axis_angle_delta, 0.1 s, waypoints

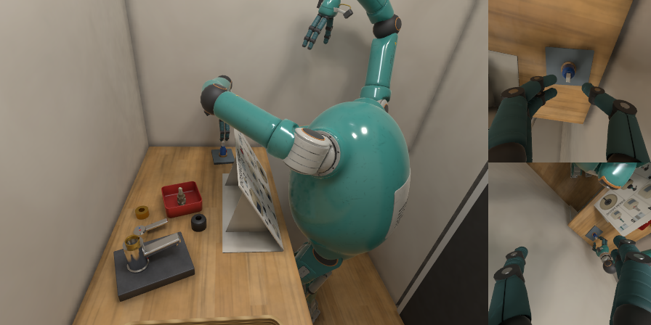R 248 -187 536, 20 0 -98, 0 100 0, 126, tips 0 -75 146, 12 74 147, -12 74 147. L 533 15 119, 0 0 -100, 79 -61 0, 38, tips 0 28 146, 12 -27 147, -12 -27 147. Base. Camera -230 832 703, 51 -66 -55, -77 -64 5

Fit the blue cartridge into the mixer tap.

right position: 0.1 0.0 0.0; rotation: -0.27 0.96 -0.09 0.5
left position: 0.2 0.2 -3.4; rotation: -0.07 -0.05 1.00 0.9; gripper: 3.8; thumb: 0.0 0.0 0.0; index: 0.0 0.0 0.0; middle: 0.0 0.0 0.0
base: 0.0 0.0 0.0
